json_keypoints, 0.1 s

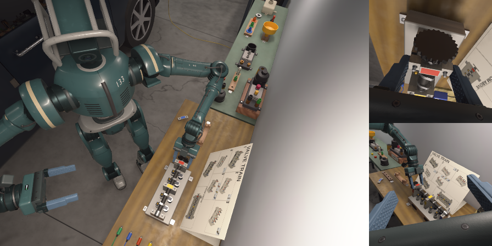R 380 -218 1251, 20 96 -18, 92 -12 38, 110. L 414 180 952, 23 -36 -90, 84 54 0, 63. Base. Camera 687 -89 1903, -40 36 -84, 55 83 9
{"right": {"points": [355.7, -333.4, 1272.2, 320.1, -209.9, 1226.5, 439.4, -225.7, 1275.8]}, "left": {"points": [385.9, 223.9, 1060.3, 448.8, 202.7, 952.0, 378.9, 157.7, 952.2]}, "base": [0.0, 0.0, 0.000]}

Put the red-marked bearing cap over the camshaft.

{"left": {"points": [385.8, 223.9, 1055.3, 444.6, 200.0, 947.1, 383.1, 160.4, 947.1]}}
